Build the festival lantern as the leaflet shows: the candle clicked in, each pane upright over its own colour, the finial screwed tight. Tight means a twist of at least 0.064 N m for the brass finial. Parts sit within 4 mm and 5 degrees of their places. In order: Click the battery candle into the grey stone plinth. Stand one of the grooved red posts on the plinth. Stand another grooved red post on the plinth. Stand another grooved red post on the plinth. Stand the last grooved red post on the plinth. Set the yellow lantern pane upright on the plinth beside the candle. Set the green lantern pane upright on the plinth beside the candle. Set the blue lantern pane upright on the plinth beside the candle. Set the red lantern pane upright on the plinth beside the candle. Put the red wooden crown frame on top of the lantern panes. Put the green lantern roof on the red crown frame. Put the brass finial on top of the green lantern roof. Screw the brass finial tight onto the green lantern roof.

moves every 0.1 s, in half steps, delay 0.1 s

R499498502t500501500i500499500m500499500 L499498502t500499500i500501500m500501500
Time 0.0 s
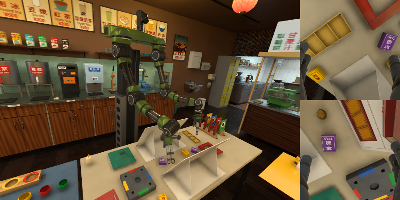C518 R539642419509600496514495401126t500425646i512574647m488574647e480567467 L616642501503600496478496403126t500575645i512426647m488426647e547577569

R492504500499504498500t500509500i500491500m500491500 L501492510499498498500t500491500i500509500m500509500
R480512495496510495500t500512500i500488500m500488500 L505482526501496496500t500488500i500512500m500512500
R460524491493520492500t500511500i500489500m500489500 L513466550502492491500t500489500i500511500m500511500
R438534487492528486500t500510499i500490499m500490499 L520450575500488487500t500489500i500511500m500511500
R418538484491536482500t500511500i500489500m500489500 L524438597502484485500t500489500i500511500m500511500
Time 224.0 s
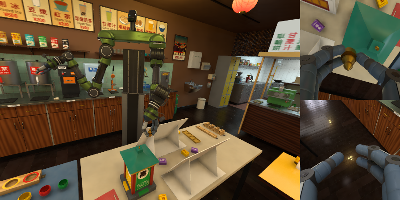C518 R288536497418557491489500599020t500481646i512518646m488518646e378577535 L505595402501600500429500430017t500518645i512484646m488483646e519569496

B500487500
hold
hold
hold
hold
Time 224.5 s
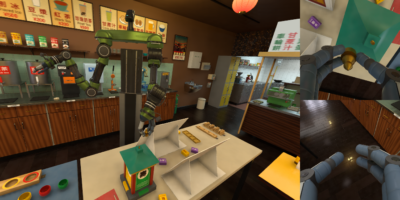C518 R286535497418556491489500599020t500481646i512518646m488518646e372577535 L503596402500600500429500430017t500518645i512484646m488483646e512569496

hold
hold
hold
hold
hold
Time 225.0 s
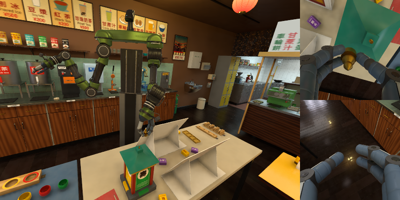C518 R284536497418556491489500599020t500481646i512518646m488518646e371577535 L501595402500600500429500430017t500518645i512484646m488483646e512569496

hold
hold
hold
L494498495500492500500
L490498488500484500500
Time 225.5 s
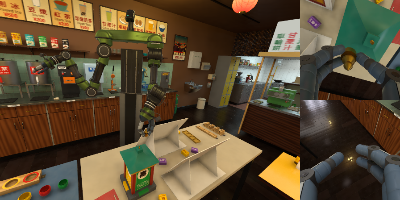C518 R285535497418556491489500599020t500481646i512518646m488518646e371577535 L502596402500600500429500430017t500518645i512484646m488483646e512569496

L483498476500472500500
L476500467498464501500
L472500460498456501500
L472502460498454501500
L476502467500458500500
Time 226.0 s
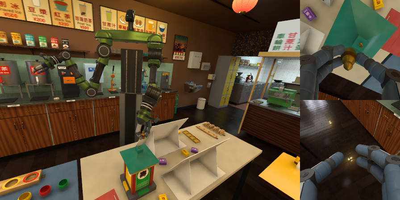C518 R285535497418556491489500599020t500481646i512518646m488518646e371577535 L497596396500600500447500415017t500518645i512484646m488483646e510567494

L480504475499466498500
L487512485498478499500
L494522493498488499500
L500536500498494501500
L502542501
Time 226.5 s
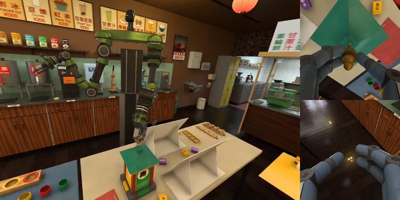C518 R285535497418556491489500599020t500481646i512518646m488518646e371577535 L494599391500600500464500407017t500518645i512484646m488483646e506565491

L503536503
hold
hold
hold
hold
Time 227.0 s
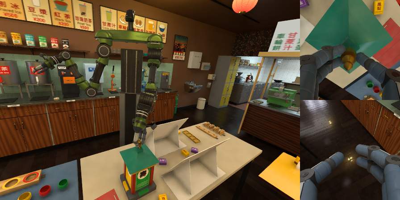C518 R285535497418556491489500599020t500481646i512518646m488518646e371577535 L494604391500600500465500406017t500518645i512484646m488483646e507566492

L505500503
hold
L507504502
L505504503
L503508503
L503510503
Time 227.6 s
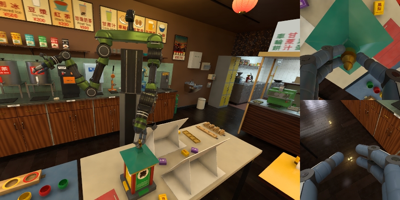C518 R285535497418556491489500599020t500481646i512518646m488518646e371577535 L494605391500600500465500406017t500518645i512484646m488483646e507567493

L503514503
L502516501
L502512501
hold
hold
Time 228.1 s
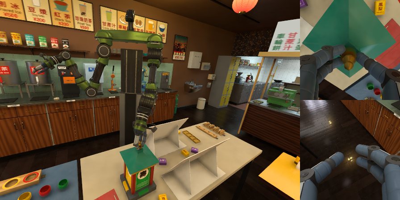C518 R285535497418556491489500599020t500481646i512518646m488518646e371577535 L494608391500600500465500406017t500518645i512484646m488483646e507567493

hold
L501500504500534500500
L501500504500570500500
L501500504500598500500
L501500502500608500500
L501500502501612502500
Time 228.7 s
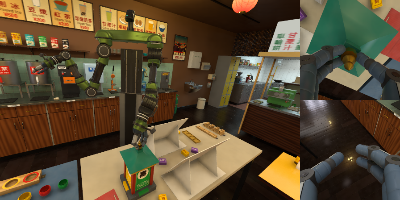C518 R285535497418556491489500599020t500481646i512518646m488518646e371577535 L494608391501600500439500421017t500518645i512484646m488483646e508565491

L501500504501612502500
L501500504501612502500
L501500504501612502500
L503500503501612502500
L503498503501612502500
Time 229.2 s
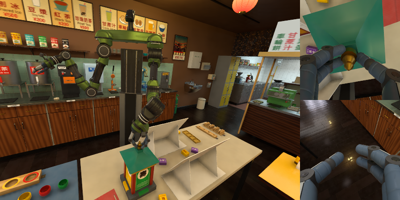C518 R285535497418556491489500599020t500481646i512518646m488518646e371577535 L494608392501600500401501489017t500518645i512484646m488483646e511557480

L503498503501610502500
L501500504500604500500t500492498i500507498m500508498
L502500506500574500500t500497499i500502499m500503499
Lt500501500i500499500m500499500
Lt500502500i500498500m500498500
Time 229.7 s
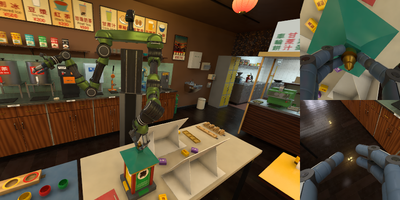C518 R285535497418556491489500599020t500481646i512518646m488518646e371577535 L494608392500600499419501559018t500519645i512484646m488483646e510542468

L503500503500498500500t500503500i500497500m500497500
L502498501500464500500t500504500i500496500m500496500
L502498501500428500500t500505500i500494500m500495500
L502498501500402500500m500496500
L501498502500392500500t500502500m500497500
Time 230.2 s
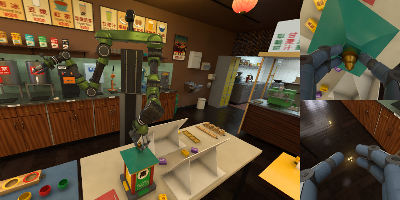C518 R285535497418556491489500599020t500481646i512518646m488518646e371577535 L494608392501600500414501551028t500524645i512479646m488479646e510545469

L501496502499388502500
L501498502499388502500
L501498502499386502500
L501498502498388501500
L501498502498388501500
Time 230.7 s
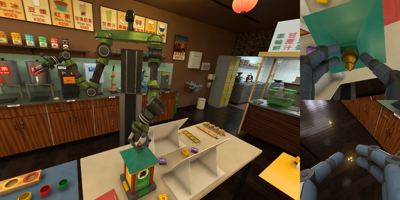C518 R285535497418556491489500599020t500481646i512518646m488518646e371577535 L494608391500600500403501474032t500525645i512476646m488476646e511559482

L502498501498388501500
L502498501498388501500
L501498502498394501500
L501498502498424501500
L501500502498458501500
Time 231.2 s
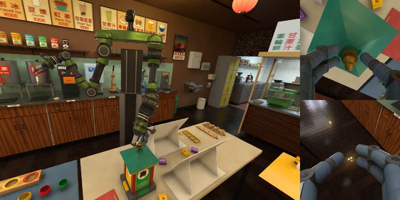C518 R285535497418556491489500599020t500481646i512518646m488518646e371577535 L495608391500600501452501413033t500525645i512476646m488476646e508566492

hold
Lt500496500i500503500m500504500
Lt500495500i500504500
Lm500504500
L501498502t500495500i500504500m500504500
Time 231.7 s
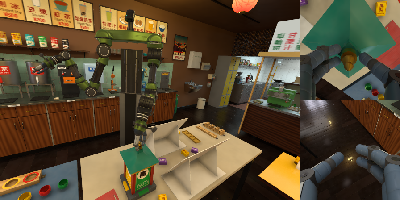C518 R285535497418556491489500599020t500481646i512518646m488518646e371577535 L494608391500600500468500405027t500523645i512478646m488478646e507567493

Lt500495500i500504500m500504500
Lt500495500i500504500m500504500
Lt500501500i500504500m500499500
Lt500497499i500501500m500503499
Lt500491497i500505499m500506498
Lt500489496i500505498m500507498
